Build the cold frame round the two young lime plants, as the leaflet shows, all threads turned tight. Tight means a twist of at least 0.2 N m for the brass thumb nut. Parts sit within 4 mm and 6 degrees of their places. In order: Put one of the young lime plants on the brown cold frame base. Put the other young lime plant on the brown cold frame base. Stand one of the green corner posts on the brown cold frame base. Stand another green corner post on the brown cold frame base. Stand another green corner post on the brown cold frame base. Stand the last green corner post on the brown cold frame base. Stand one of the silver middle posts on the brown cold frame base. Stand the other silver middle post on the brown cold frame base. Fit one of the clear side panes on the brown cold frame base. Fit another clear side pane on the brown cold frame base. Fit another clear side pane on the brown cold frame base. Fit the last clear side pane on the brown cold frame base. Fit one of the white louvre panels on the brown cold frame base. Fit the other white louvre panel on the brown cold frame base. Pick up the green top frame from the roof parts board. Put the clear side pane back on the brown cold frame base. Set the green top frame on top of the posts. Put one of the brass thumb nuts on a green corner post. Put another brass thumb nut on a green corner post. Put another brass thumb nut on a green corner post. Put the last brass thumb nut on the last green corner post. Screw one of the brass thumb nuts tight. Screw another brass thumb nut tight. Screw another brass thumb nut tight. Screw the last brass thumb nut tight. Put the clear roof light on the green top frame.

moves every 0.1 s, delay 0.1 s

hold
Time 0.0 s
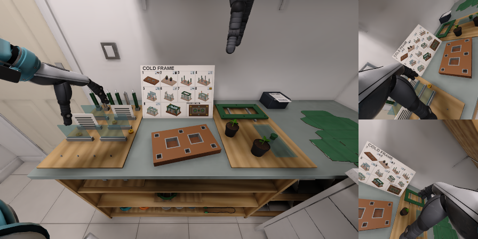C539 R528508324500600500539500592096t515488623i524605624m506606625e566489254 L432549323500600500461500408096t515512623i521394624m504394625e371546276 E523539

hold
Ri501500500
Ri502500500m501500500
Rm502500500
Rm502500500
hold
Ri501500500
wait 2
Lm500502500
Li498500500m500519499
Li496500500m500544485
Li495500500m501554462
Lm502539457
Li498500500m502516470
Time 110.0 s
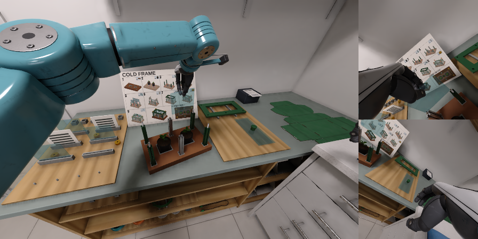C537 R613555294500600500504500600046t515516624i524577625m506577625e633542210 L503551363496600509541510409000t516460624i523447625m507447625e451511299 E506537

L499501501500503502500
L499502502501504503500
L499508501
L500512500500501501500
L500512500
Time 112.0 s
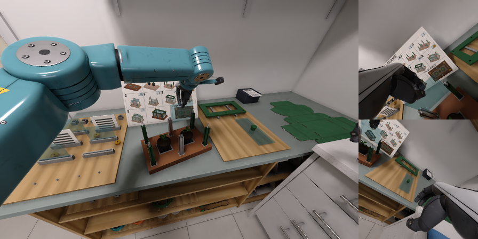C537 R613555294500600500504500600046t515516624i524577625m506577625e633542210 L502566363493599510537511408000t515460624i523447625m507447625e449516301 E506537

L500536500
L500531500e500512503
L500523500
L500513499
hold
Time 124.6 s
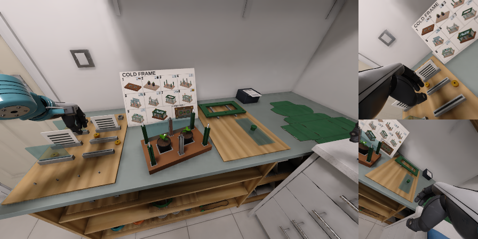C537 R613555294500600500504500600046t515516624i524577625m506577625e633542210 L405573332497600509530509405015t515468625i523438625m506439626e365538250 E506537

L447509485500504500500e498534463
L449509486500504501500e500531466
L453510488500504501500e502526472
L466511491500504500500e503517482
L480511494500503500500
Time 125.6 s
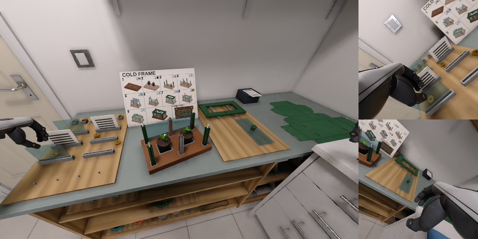C537 R613555294500600500504500600046t515516624i524577625m506577625e633542210 L372581324498600509520510402015t515468625i523438625m506439626e364557227 E506537

L500500500500500500500
L500504500
L500510500
L500514500t500494500i500505500m500505500
L500515500
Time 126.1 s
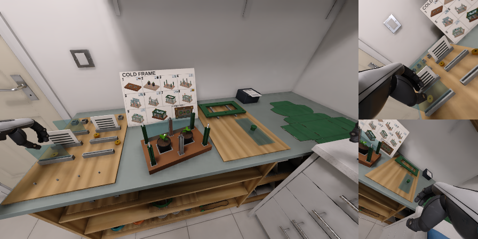C537 R613555294500600500504500600046t515516624i524577625m506577625e633542210 L372583324498600509519510402015t515468625i523438625m506439626e364557227 E506537

L501512499t500494500i500505500m500506500
Lt500494500i500505500m500506500
L500501500t500494500i500505500m500506500
Lt500498499i500504500m500501499
Lt501492497i499502499m500503498
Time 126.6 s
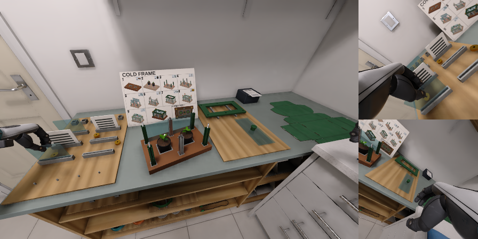C537 R613555294500600500504500600046t515516624i524577625m506577625e633542210 L372587324498600509519510402000t515461625i524446626m506446626e364558225 E506537

Lt502486494i499504497m499506496
Lt502482493i498506497m499508496
Lt502484494
L500500500i499507497
Li499507497
Lm500508496
L500495500
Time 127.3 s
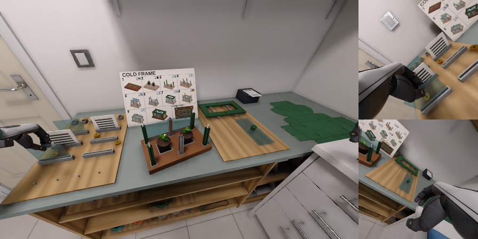C537 R613555294500600500504500600046t515516624i524577625m506577625e633542210 L372588324498600509519510402000t515459624i524446625m506446626e364558225 E506537

L500486500
L501472500
L502459501e498492513
L506450501e497487517
L511447501e497482520
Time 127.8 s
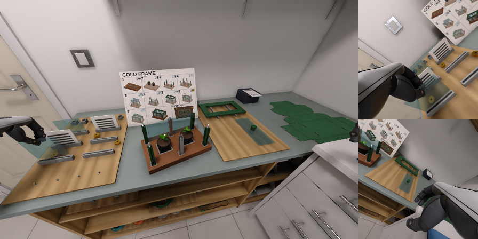C537 R613555294500600500504500600046t515516624i524577625m506577625e633542210 L373577324498600509519510402000t515459624i524446625m507446625e364556228 E506537

L520450502
L528453503500499500500
L538462503500498500500
L546472504500497500500
L551482505499497500500
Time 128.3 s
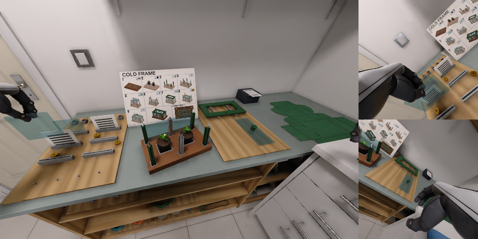C537 R613555294500600500504500600046t515516624i524577625m506577625e633542210 L385552324498600510521510403000t515459624i524446625m507446625e363543240 E506537

L554491505499497500500
L556497505
L556499505500498499500
L556500505500497499500e518468532
L556501505
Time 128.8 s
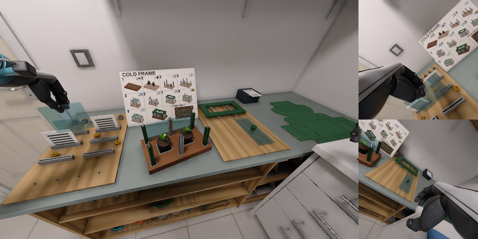C537 R613555294500600500504500600046t515516624i524577625m506577625e633542210 L413546327497600509526509404000t515459624i524446625m507446625e368528255 E506537

L556500505500498500500
L556500505500498500500
L556500505500497499500e538468533
L556500505500497499500e542469530
L555499505e546474529
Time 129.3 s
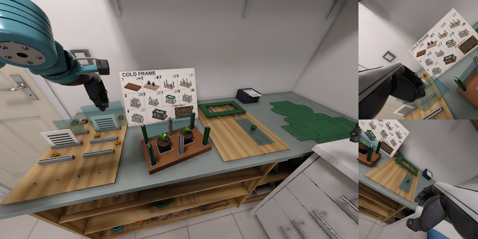C538 R613555294500600500504500600046t515516624i524577625m506577625e633542210 L443547329497600509530509405000t515459624i524446625m507446625e384512274 E506537

L555501505500498500500e548480528
L555500505500498499500e551484525
L556500505500498499500e552488522
L556500505500498500500e556489518
L556500504500498500500
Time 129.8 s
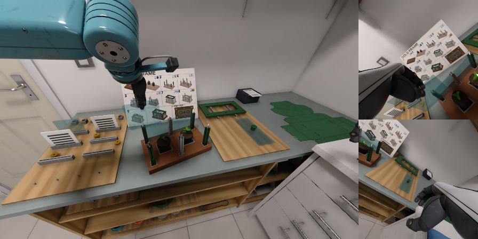C537 R613555294500600500504500600046t515516624i524577625m506577625e633542210 L472547332497600508534509407000t515459624i524446625m507446625e410501288 E506537

L555500504501498500500
L555501505501498499500
L554503505500498499500
L552505505500498500500e554505501
L543507504501498500500e544506498
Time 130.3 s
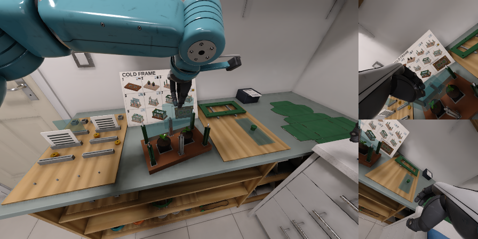C537 R613555294500600500504500600046t515516624i524577625m506577625e633542210 L501547334496600508539509408000t515459624i524446625m507446625e441500294 E506537

L528509502m499509495e530508500
L514508502501499499500e514510503
hold
L501501500
hold
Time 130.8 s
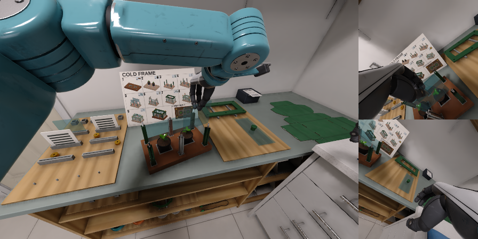C537 R613555294500600500504500600046t515516624i524577625m506577625e633542210 L515551336496600509541510409000t515459624i524446625m507447625e455504294 E506537

hold
hold
hold
L499501500500502501500
L499503501500504502500
L499508501
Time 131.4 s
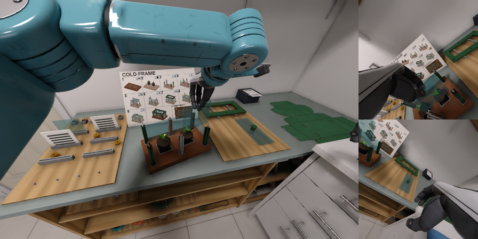C537 R613555294500600500504500600046t515516624i524577625m506577625e633542210 L514551336496600509540510409000t515459624i524446625m507447625e454504294 E506537

L500513500
L500512500
L500509500
L500507500
L500507500
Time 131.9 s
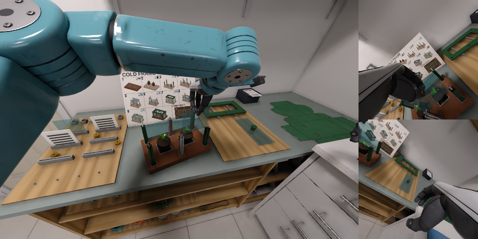C537 R613555294500600500504500600046t515516624i524577625m506577625e633542210 L514556336495599509537510408000t515459624i524446625m507447625e454506295 E506537

L500509500
L500511500
L500508500
hold
Li499506498
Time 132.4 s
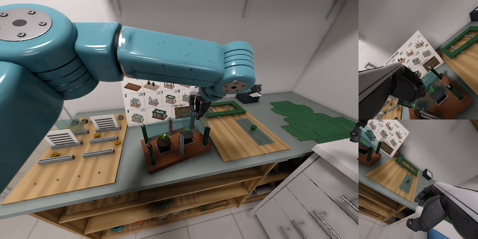C537 R613555294500600500504500600046t515516624i524577625m506577625e633542210 L514560336495599509537510408000t515459624i524446625m507447625e454508296 E506537

hold
hold
L500506500
L500515500
L500526500
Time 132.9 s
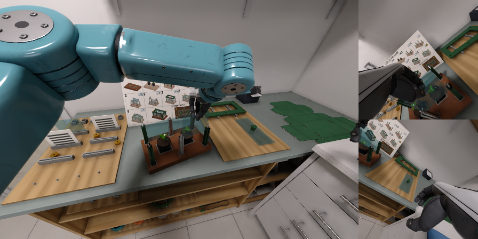C537 R613555294500600500504500600046t515516624i524577625m506577625e633542210 L514561336495599509537510408000t515459624i524446625m507447625e454508297 E506537

L500533500
L500536499
L500535499e501522508
L500527500e500520507
L500518500
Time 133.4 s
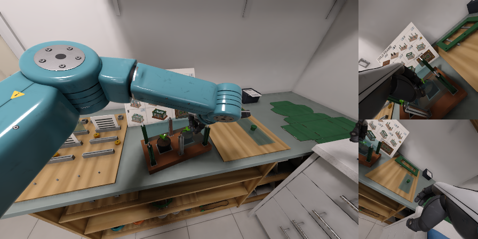C537 R613555294500600500504500600046t515516624i524577625m506577625e633542210 L514579336495599509537510408000t515459624i524446625m507447625e455518300 E506537

L500509500
hold
hold
Lt500492498i499503499m499504498
L500499500t499500500i500501500m500501500
L500498500t500501500i500499500m500499500
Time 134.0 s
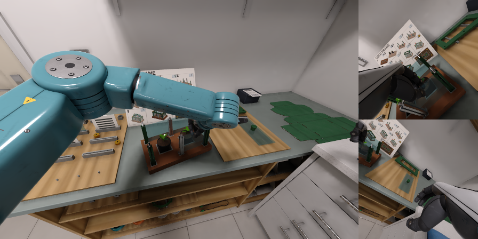C537 R613555294500600500504500600046t515516624i524577625m506577625e633542210 L514582336495599509537511408000t515459624i524446625m507447625e455521301 E506537

L500497500t500499500i500501500m500501500
L500489500t500499499i500499499m500500499
L500479500t500500499m500499499
L499465501t500507499i500492499m500492499
L494457501t500509499i500491500m500491499
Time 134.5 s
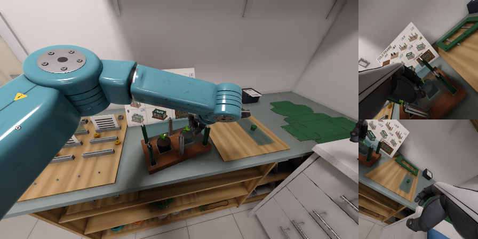C537 R613555294500600500504500600046t515516624i524577625m506577625e633542210 L514576336495599509537511408003t515462624i524444625m507444625e455519301 E506537

L477465504500501500500t500507500i500495500m499494500e474479496
L459481507500502500500t500502501i500500501m499499501e457485499
L448494510e446495501
L445501510500502500500e444500499
L445502510500502500500e445501495
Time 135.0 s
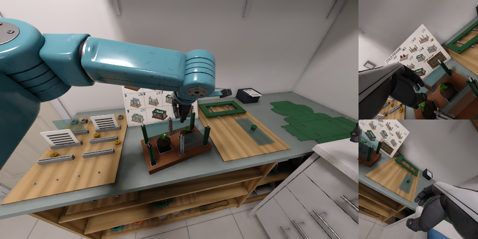C538 R613555294500600500504500600046t515516624i524577625m506577625e633542210 L497564339496599510535511407016t515469625i524438626m506438625e439511299 E506537

L445502509500502500500e445503491
L444503510e448505488
L444503510499502500500
L445503510499502500500
L445503510500502500500
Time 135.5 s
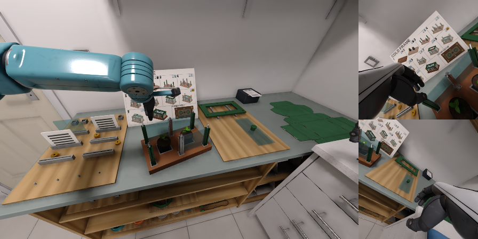C537 R613555294500600500504500600046t515516624i524577625m506577625e633542210 L467565344496599509532510406015t515468625i524438626m506438625e410514295 E506537

L445503510500502500500e457512476
L445502509500502500500e459512473
L445502510e463512472
L444502510500502500500
L444503510
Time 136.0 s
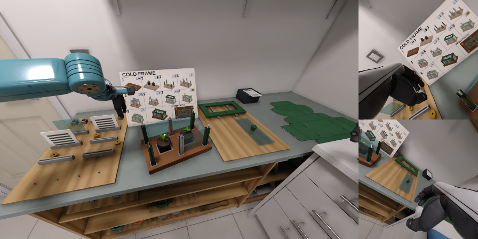C537 R613555294500600500504500600046t515516624i524577625m506577625e633542210 L438566350497600509528510405015t515468625i524438626m506438625e387520282 E506537

L444502510500502501500
L445502510
L445502510501502500500e482513476
L445503510e485511478
L444502509500502500500e488509480
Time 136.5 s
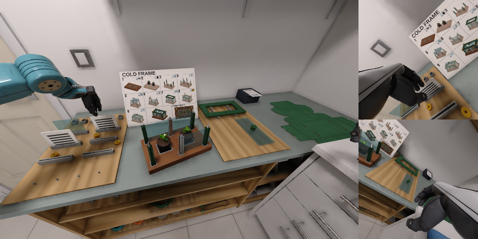C537 R613555294500600500504500600046t515516624i524577625m506577625e633542210 L409568355497600509525510404015t515468625i524438626m506438625e374529268 E506537

L444503509500502500500
L445504510500502500500
L445507510
L446509510500501500500
L451515509501502500500
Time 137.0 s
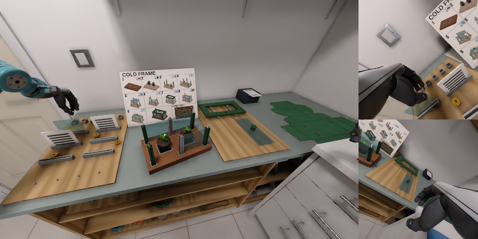C537 R613555294500600500504500600046t515516624i524577625m506577625e633542210 L380571360498600509522509403015t515468625i524438626m506438625e370533262 E506537

L458521507501502501500
L473523504
L488520502
L497512501
L499504500500500500500
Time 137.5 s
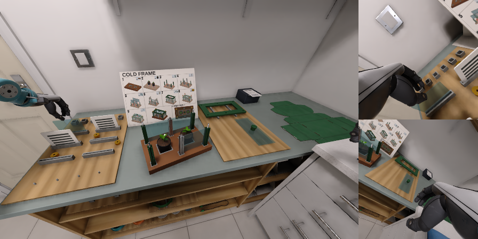C537 R613555294500600500504500600046t515516624i524577625m506577625e633542210 L365581363498600509520509402015t515468625i524438626m506438625e369536262 E506537

hold
hold
hold
L500507500
L500513500t500496500i499504500m500503500
L500516500t500494500i499506500m500505500
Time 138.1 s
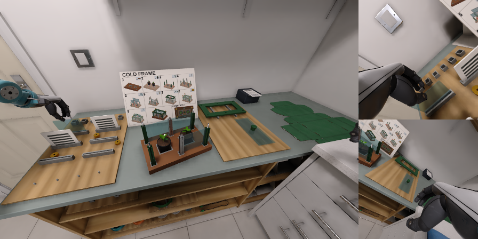C537 R613555294500600500504500600046t515516624i524577625m506577625e633542210 L365582363498600509519510402015t515468625i524438626m506438625e369537262 E506537

L500514500t500494500i500506500m500505500e500499501
L500509499t500494500i500506500m500505500
Lt500494500i500506500m500505500
Lm500505500
Lt500495498i499504498m500501499
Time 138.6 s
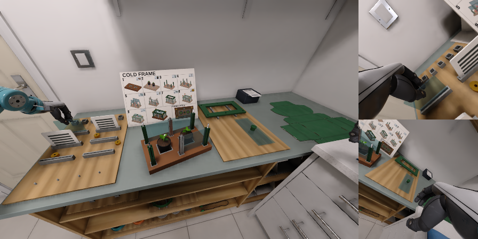C537 R613555294500600500504500600046t515516624i524577625m506577625e633542210 L365588363498600509519510402001t515461625i524446627m506445626e369538262 E506537

Lt501488495i498506497m500503497
Lt502482493i498508496m500505496
Lm499506496
Li498509496
Lm499506497
hold
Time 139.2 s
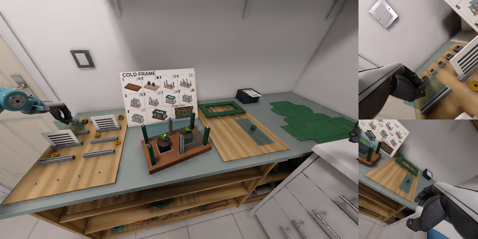C537 R613555294500600500504500600046t515516624i524577625m506577625e633542210 L365588363498600509520509402000t515459624i525447626m506446624e369538262 E506537

hold
L500499501
hold
L500500501
hold
hold
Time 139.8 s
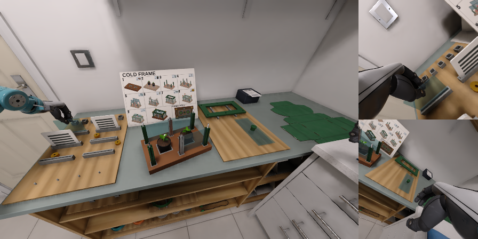C537 R613555294500600500504500600046t515516624i524577625m506577625e633542210 L364588363498600509520509402000t515459624i525447626m506446625e370538263 E506537

L500491500
L500480500
L501467499
L502457499
L505450498
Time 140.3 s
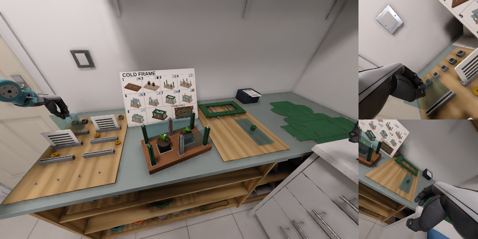C537 R613555294500600500504500600046t515516624i524577625m506577625e633542210 L365578363498600509520510402000t515459624i525447625m506446625e370536262 E506537

L510449497
L516450495
L523453493e504484501
L531459491500499500500e504483501
L538467489500497500500
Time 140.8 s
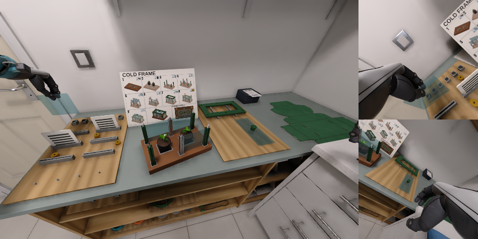C537 R613555294500600500504500600046t515516624i524577625m506577625e633542210 L373552360498600510520510402000t515459624i525447625m506446625e371529263 E506537

L544477486500497500500
L548485485499497500500
L550493484499497500500
L551499484499497500500
L551501484500497499500e506491507
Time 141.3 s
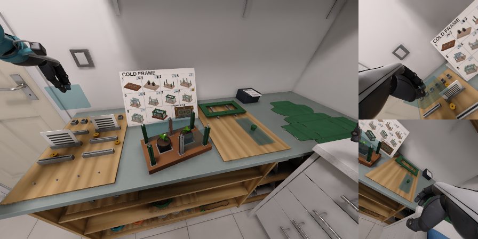C537 R613554293500600500504500600046t515516624i524577625m506577625e633542210 L397542352497600510525510404000t515459624i525447625m506446625e372524263 E506537

L550500484e509486509
L551500484499498500500
L551501484499497500500
L551500485
L551500484500498499500e521481517
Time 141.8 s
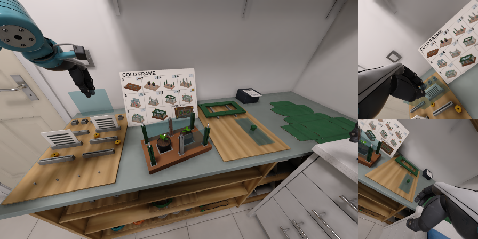C537 R613555294500600500504500600046t515516624i524577625m506577625e633542210 L424543344497599509530510405000t515459624i525447625m506446625e378518269 E506537

L551500484499497499500e525478518
L551500484499497500500e529477519
L551500484500498500500
L551500484500498500500
L551500484499498499500
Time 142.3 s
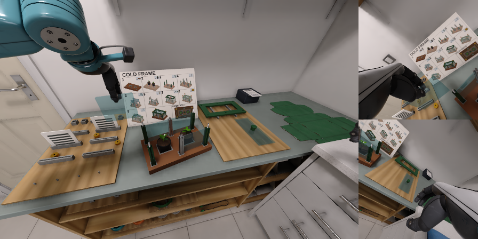C537 R613555294500600500504500600046t515516624i524577625m506577625e633542210 L448543336496599509534510406000t515459624i525447625m506446625e391507279 E506537

L551501484499498499500e541482516
L550503484500498500500t503484494i497510497m500506498e543483514
L549504484500497500500e546486513
L547508485500497499500e545490512
L541513487500498499500
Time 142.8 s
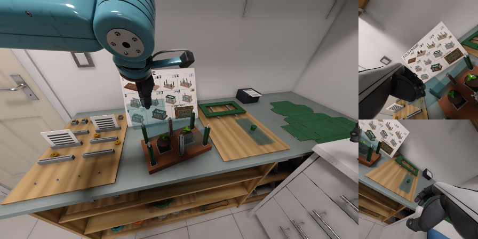C537 R613555294500600500504500600046t515516624i524577625m506577625e633542210 L477544327496600509539510408000t515459624i524447626m507445625e414498287 E506537

L527516491500498500500
L514516496
L505509499
hold
hold
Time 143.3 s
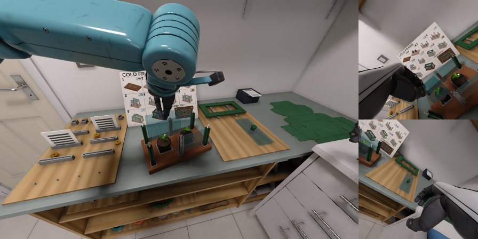C537 R613555294500600500504500600046t515516624i524577625m506577625e633542210 L487551324496600509541510409000t515459625i524447626m507445625e427498291 E506537

hold
hold
L500501500499493500500e508493496
L500503500498487500500e516489494
L501508500498489500500
L500512500
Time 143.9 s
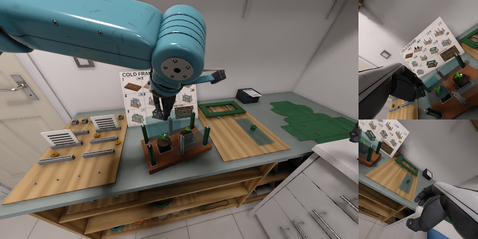C537 R613555294500600500504500600046t515516624i524577625m506577625e633542210 L487552323495600507551508414000t515459625i524447626m507445625e430496290 E506537

L499512500
L500509500
L500507500
L500507500
L500509500
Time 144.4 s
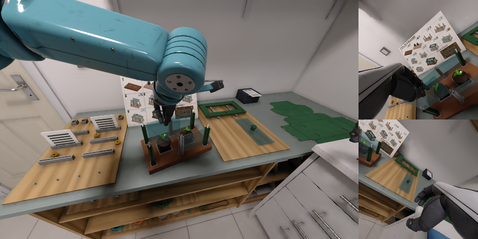C537 R613555294500600500504500600046t515516624i524577625m506577625e633542210 L487557323495600506553508415000t515459625i524447626m507445625e432497291 E506537

L500511500
L500508499
hold
hold
hold
L500494500
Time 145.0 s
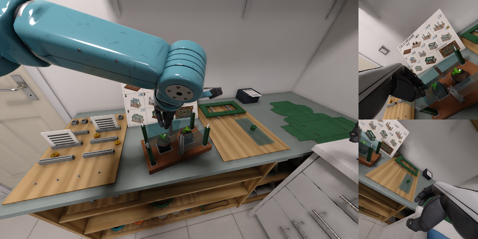C537 R613555294500600500504500600046t515516624i524577625m506577625e633542210 L487560323495600506553508415000t515459624i524447626m507446625e432499293 E506537

L500486500e499492494
L500479501
L500477500
L500479500
L500483500
